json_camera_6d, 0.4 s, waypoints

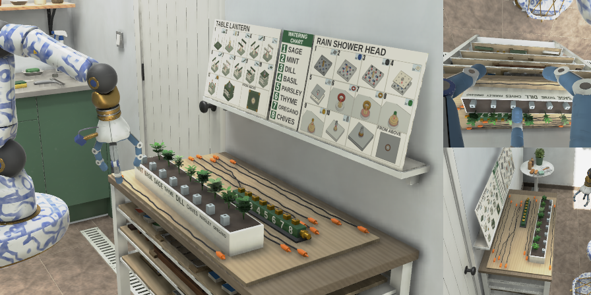R -269 55 1533, 10 89 44, -11 -43 90, 87, tips 0 -57 147, 42 24 147, -42 24 147. Base. Camera 1623, 0 -95 -31
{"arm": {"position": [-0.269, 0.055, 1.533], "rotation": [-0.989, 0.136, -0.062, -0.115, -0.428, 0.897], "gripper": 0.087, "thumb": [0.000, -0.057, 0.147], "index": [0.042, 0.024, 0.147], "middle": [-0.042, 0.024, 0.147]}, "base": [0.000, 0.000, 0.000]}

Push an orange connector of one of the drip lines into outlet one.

{"arm": {"position": [-0.211, 0.095, 1.523], "rotation": [-0.979, 0.091, 0.180, 0.111, -0.501, 0.858], "gripper": 0.053, "thumb": [0.000, -0.042, 0.144], "index": [0.025, 0.014, 0.133], "middle": [-0.025, 0.014, 0.133]}, "base": [0.000, 0.000, 0.000]}
